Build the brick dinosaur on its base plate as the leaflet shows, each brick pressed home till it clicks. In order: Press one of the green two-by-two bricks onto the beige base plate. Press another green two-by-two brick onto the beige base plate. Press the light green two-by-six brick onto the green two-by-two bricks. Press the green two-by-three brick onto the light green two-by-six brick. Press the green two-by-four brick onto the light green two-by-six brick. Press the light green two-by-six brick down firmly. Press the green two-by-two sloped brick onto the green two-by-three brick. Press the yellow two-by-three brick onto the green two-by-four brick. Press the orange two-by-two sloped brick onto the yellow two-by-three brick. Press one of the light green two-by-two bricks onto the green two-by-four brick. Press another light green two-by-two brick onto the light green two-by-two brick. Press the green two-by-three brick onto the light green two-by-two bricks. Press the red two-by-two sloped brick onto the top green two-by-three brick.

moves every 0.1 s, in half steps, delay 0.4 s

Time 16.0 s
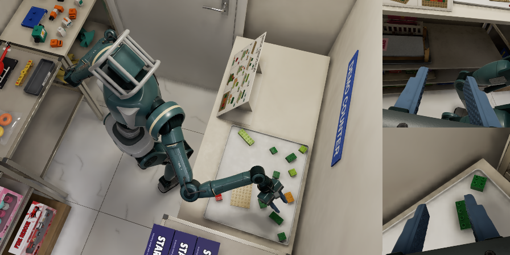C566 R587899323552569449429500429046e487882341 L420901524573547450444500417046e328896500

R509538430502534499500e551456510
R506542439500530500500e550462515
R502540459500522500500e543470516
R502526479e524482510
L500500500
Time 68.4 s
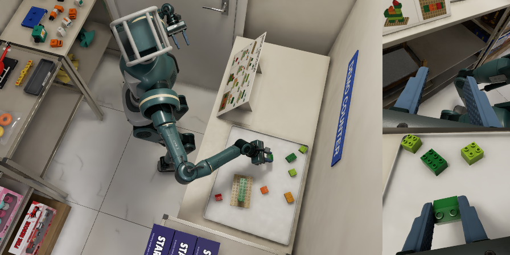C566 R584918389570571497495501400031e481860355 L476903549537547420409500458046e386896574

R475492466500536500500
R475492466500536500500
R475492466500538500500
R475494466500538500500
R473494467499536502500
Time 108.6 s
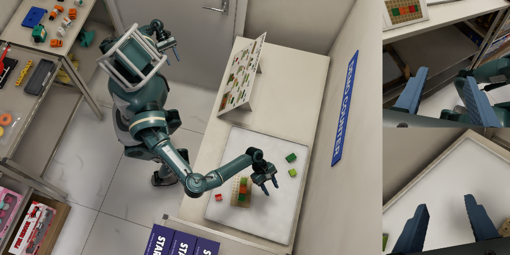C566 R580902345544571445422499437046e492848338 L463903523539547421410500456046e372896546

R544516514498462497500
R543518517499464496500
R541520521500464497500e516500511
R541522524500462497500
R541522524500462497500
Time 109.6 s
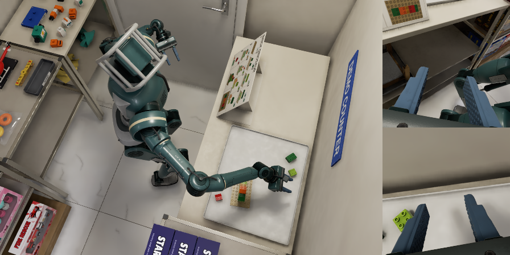C566 R604912353573567486481500402046e495851341 L463903523539547421410500456046e372896546

R523530556499464496500
R511528557500468497500
R502524549502476499500
R499512528500486500500
R499504511
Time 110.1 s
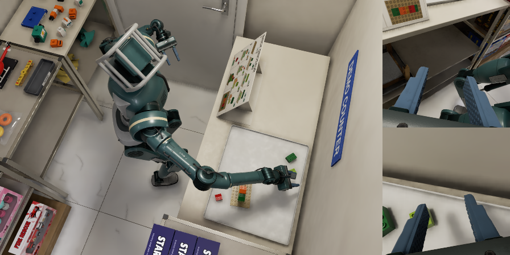C566 R613919363575565511515500401046e502857348 L463903523539547421410500456046e372896546

hold
hold
R500508507499496498500
R498518514499494498500
R499526511
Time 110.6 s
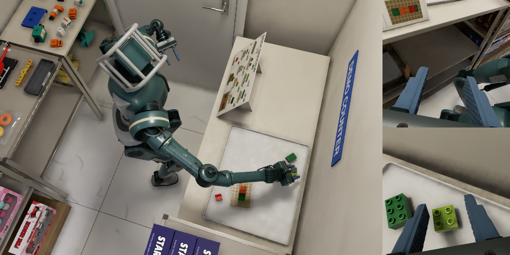C566 R614924373572565525533500406046e504864353 L463903523539547421410500456046e372896546

R501526504
R501528502
R500524500
R499514498
hold
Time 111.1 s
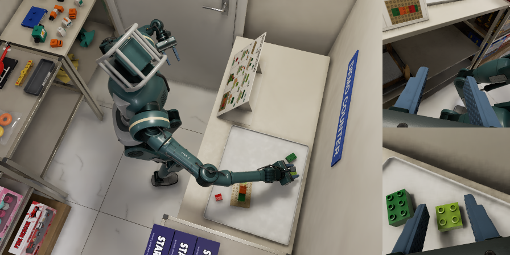C566 R614927375572564527535499406046e504866354 L463903523539547421410500456046e372896546

R500500500
R500500500500500500460
R500500500500500500460
R500500500500500500460
R500500500500500500467
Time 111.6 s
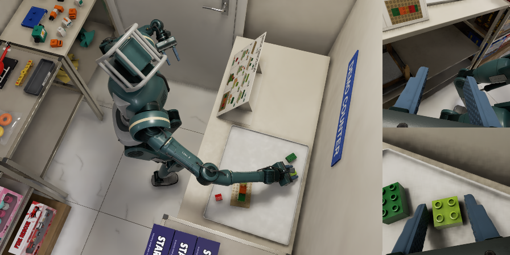C566 R614932375572564527535499406046e504870356 L463903523539547421410500456046e372896546

hold
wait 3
R493472500500494500500
R483444498500486500500
R462430494501476502500
R441436492501468502500
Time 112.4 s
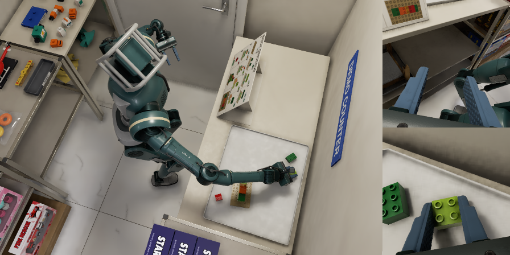C566 R614932375572564527535499406031e504870356 L463903523539547421410500456046e372896546

R430448491500464500500
R427460490502462499500
R427468490503462500500
R429472489501464502500
R429476489500464500500
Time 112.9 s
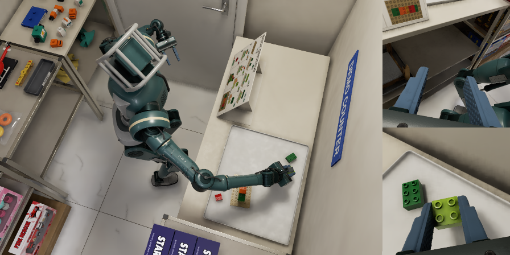C566 R606919374567565538550500413031e498863346 L463903523539547421410500456046e372896546

R429480489500462500500
R427484488501462502500
R427484488501464502500
R423486486501464502500
R419488484500464500500
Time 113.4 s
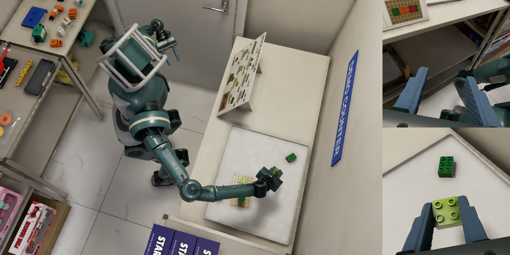C566 R587910371551564557575499434031e486860335 L463903523539547421410500456046e372896546

R413492481500462500500
R410494481501464502500
R419502484501472502500
R439508486500480500500
R466508491
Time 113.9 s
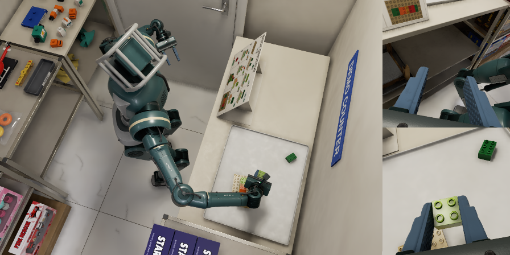C566 R567906367529564571593499463031e477856330 L463903523539547421410500456046e372896546

R488504497501496502500
hold
R503500500500500500500
hold
R500500500
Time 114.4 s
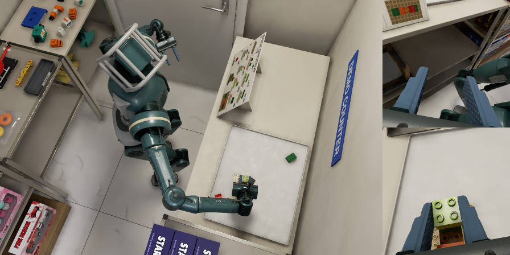C566 R549907362512564576599499484031e469852326 L463903523539547421410500456046e372896546

R500504500500502500500
R500512500500504500500
R499516498499506498500
R499520498
R500516500
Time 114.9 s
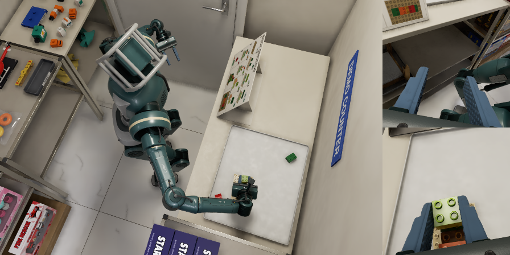C566 R549907363512564576599500485031e470853326 L463903523539547421410500456046e372896546

hold
hold
R500512500498500501500
R499522498496500501500
R500528497494500502500
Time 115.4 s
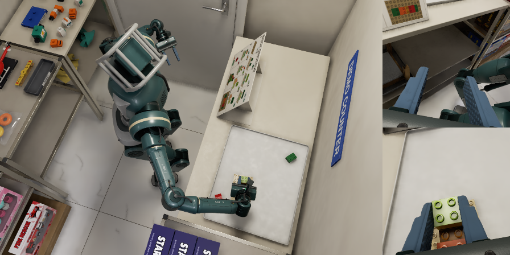C566 R549911362515564576598499482031e469853326 L463903523539547421410500456046e372896546

R500530497494500502500
R499532496
R499530496
R499518498497500502500
R500506500501500502500
R500504500
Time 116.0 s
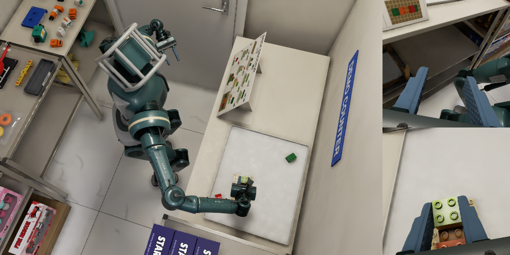C566 R549912362515564575598499482031e470853326 L463903523539547421410500456046e372896546

hold
hold
R500502500500500500515
hold
R500502500
hold
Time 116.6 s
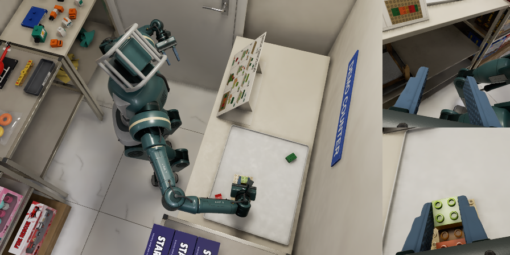C566 R549912362515564576598499482031e469853326 L463903523539547421410500456046e372896546

hold
hold
R508472504501504502500
R520448510501508502500
R549450525498516501500
R579470540500524500500
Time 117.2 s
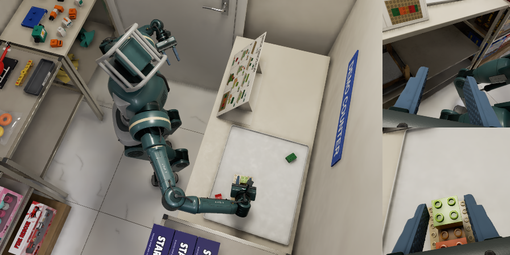C566 R549912362515564576598499482046e469853326 L463903523539547421410500456046e372896546

R596492550500530500500
R599506547499534498500e548520524
R595516545499538498500e545514523
R591522543500538500500e546518528
R590526542500538500500
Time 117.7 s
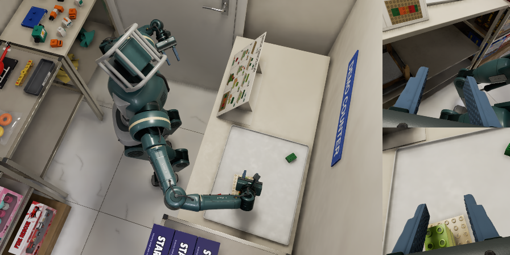C566 R559903368522564574596500471046e472854327 L463903523539547421410500456046e372896546

R589530540500538500500
R589534540499536498500
R589538540499536498500
R587544542499534498500
R582550538499532498500
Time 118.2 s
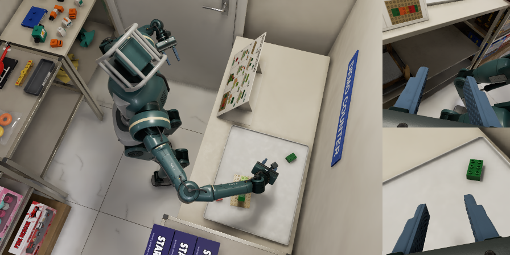C566 R584907380545564562581500441046e486859335 L463903523539547421410500456046e372896546

R565552529498524501500
R542546518498516501500
R520530507499510498500
hold
R500502497
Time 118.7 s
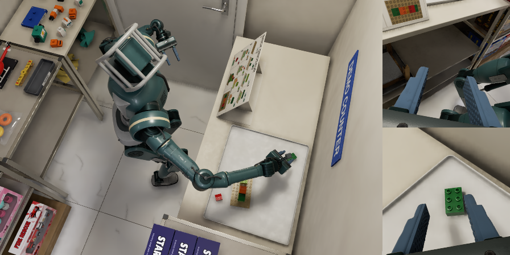C566 R607917392562564545559500419046e501865350 L463903523539547421410500456046e372896546

hold
R500504500
R499518498
R499534496
R500540497
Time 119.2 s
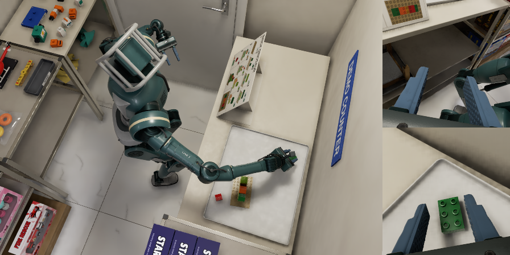C566 R613923394566564540552500415046e505868357 L463903523539547421410500456046e372896546

R500538500
R500522500
R500508500
hold
R500500500500500503460
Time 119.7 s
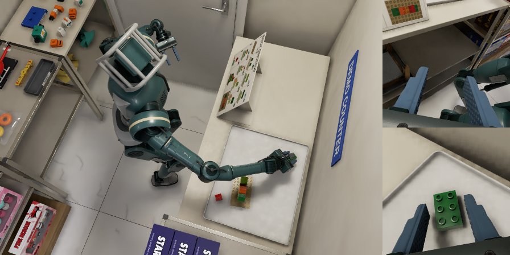C566 R613929394566564540552500415046e506872359 L463903523539547421410500456046e372896546

R500500500498500501460
R500500500500500500460
R500500500
hold
hold
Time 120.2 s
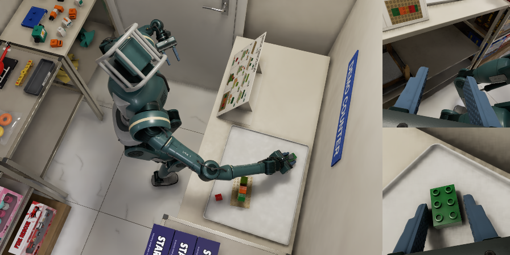C566 R613932394565564540552500415040e506873361 L463903523539547421410500456046e372896546

hold
hold
R501500502
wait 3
R494470499500496500500
R484440495500490500500
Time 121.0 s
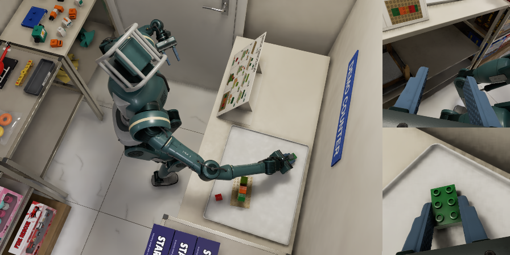C566 R613932394565564540552500415031e506873361 L463903523539547421410500456046e372896546

R463426481500482500500
R441428472500474500500
R425436464501468502500
R416448463501466502500
R412458461503464500500
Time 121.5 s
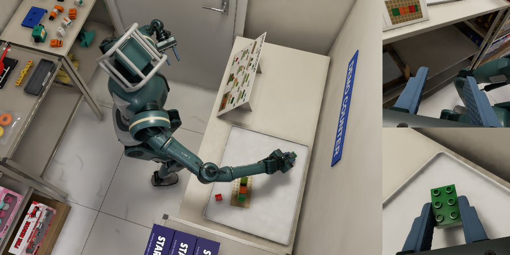C566 R610924393563564543556500417031e505870357 L463903523539547421410500456046e372896546

R410462458502462499500
R407468458500460500500
R407472458501460502500
R405476455501462502500
R404480453501464502500
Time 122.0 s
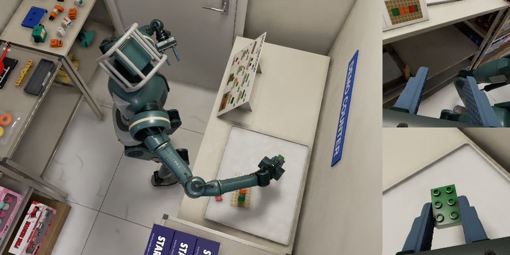C566 R590909383548564559578500437031e491863340 L463903523539547421410500456046e372896546

R402484451500466500500
R405490452500470500500
R418498459501476502500
R440506471501484502500
R468508484
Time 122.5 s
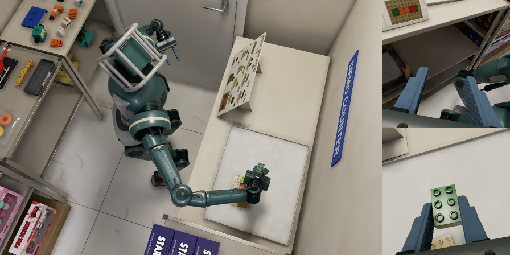C566 R565903371526565572594500467031e477857330 L463903523539547421410500456046e372896546

R490504493500496500500
hold
hold
R500506500
R500514500
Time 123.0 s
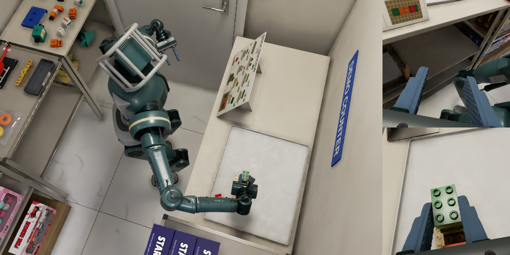C566 R549903363514565575598500481031e468851326 L463903523539547421410500456046e372896546

R500518500
R500516500
R500510500
hold
hold
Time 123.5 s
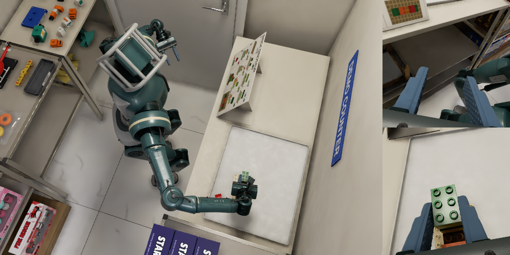C566 R549905362514564575598500482031e468851326 L463903523539547421410500456046e372896546

R499504498
hold
hold
R498504497500502500500
hold
R498504497
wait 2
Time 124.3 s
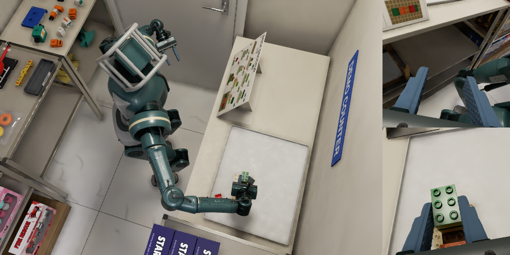C566 R549906363514564575598500482031e468852326 L463903523539547421410500456046e372896546

R499512498497500502500
R500522500494500502500
R500528497494500502500
R500528497494500502500
R500530497
R500528497
R499516498497500502500
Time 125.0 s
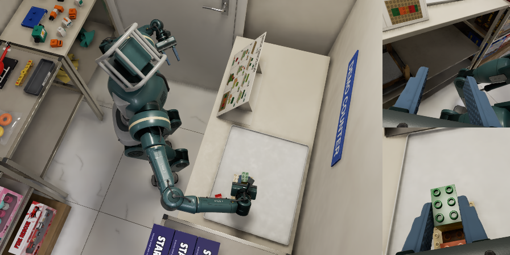C566 R549907362515565575598500481031e468852326 L463903523539547421410500456046e372896546

R500506500501500502500
R500502500
hold
hold
R500502500500500500515
hold
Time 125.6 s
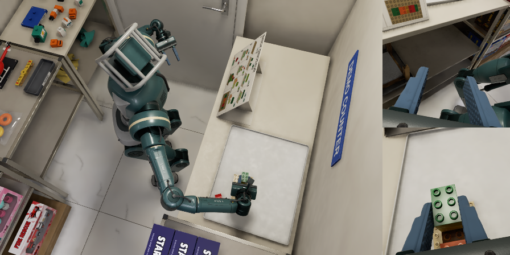C566 R549907362515565575598500481031e468852326 L463903523539547421410500456046e372896546

hold
hold
hold
hold
R500476500
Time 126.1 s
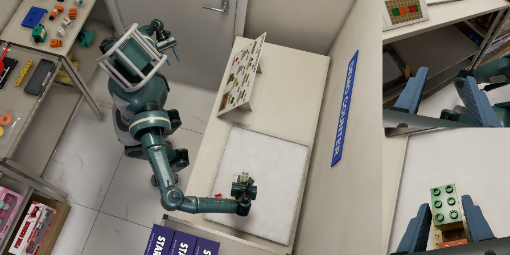C566 R549907362514564575598500481044e468852326 L463903523539547421410500456046e372896546

R500454500
R500446500
R501454502
R502472499
R500490500
hold
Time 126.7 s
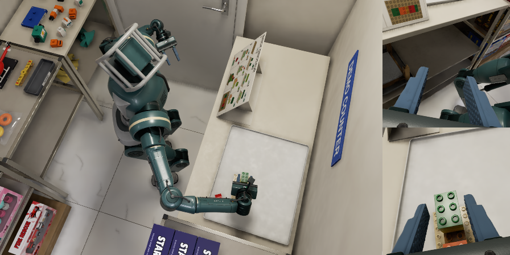C566 R549901362515565575598500481046e467851325 L463903523539547421410500456046e372896546

hold
hold
B499504496
B497510488
B495518479
B494524472
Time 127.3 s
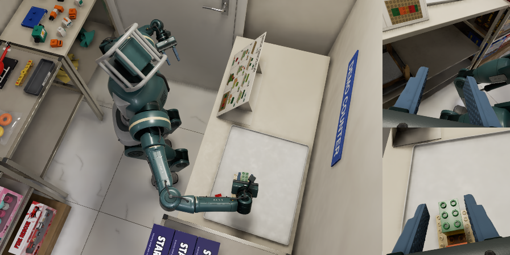C566 R549896362514565575598500481046e466849325 L463903523539547421410500456046e372896546

B493529467
B492532463
B491534461
B491534461
B491532463
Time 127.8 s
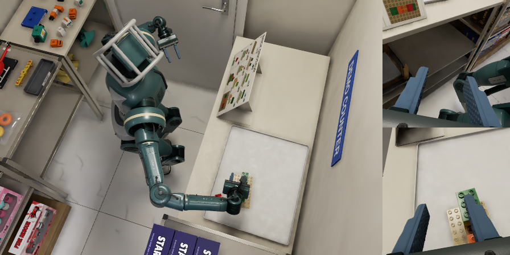C566 R539896362519564574597500475046e456849329 L464903527533547418408500462046e374896555

B493528467
B494523473
B496517480
B497509489
hold
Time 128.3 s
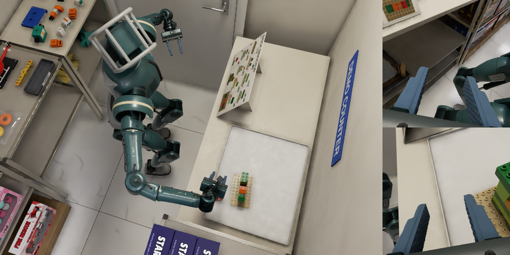C566 R517896363530564570592500461046e431849342 L467903537521547414403500475046e382896577

hold
hold
hold
hold
hold
